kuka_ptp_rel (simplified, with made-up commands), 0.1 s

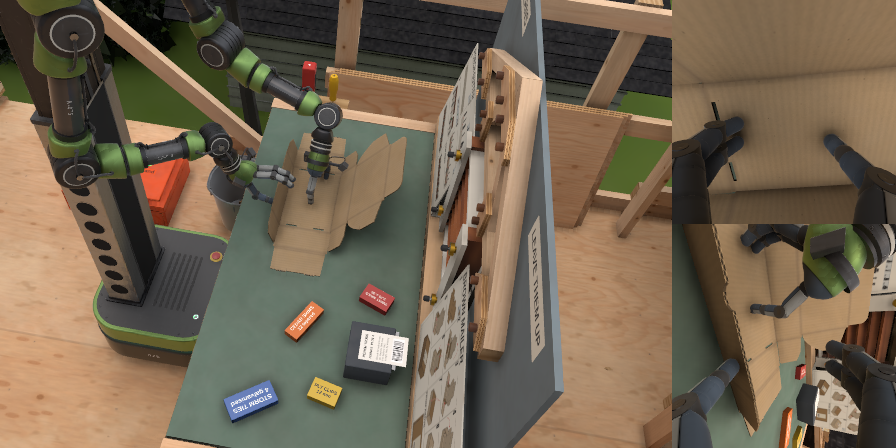R joints -36 -18 103 -16 -65 40, 456 -71 119, 90 0 -43, 43 0 90, 93, tips 0 -57 145, 12 53 147, -12 53 147. L joints -14 20 56 41 -77 84, 542 35 37, 0 1 -100, -16 -99 -1, 87, tips 0 53 146, 12 -51 146, -12 -52 146. Torso joints 835. Base. Camera 703 -1162 1472, -5 60 -80, 98 16 6

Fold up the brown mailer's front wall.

R: PTP_REL {A1 2.17, A2 2.81, A3 -2.22, A4 2.05, A5 -2.18, A6 -2.80}
R: GRIP(76.1)
R: SET_thumb({thumb_x 0.0, thumb_y 1.3, thumb_z 0.0})
L: GRIP(85.2)
L: SET_middle({middle_x 0.0, middle_y 1.0, middle_z 1.0})
